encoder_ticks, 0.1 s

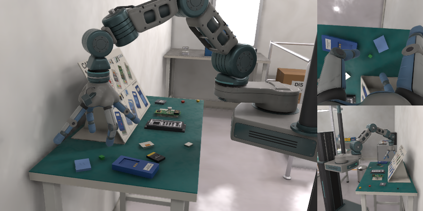R joints -32 -27 40 81 0 59 77, 443 477 84, 0 0 -100, 94 -33 0, 85, tips 0 -50 157, 124 0 138, 0 54 158, -124 0 138. Torso joints 572. Base. Camera -95 1029 429, 50 -81 -32, -84 -54 3
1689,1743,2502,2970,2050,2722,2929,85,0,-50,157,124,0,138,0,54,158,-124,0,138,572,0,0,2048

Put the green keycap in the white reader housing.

1692,1741,2550,2991,2050,2652,2931,65,0,-39,141,124,0,138,0,42,148,-124,0,138,572,0,0,2048
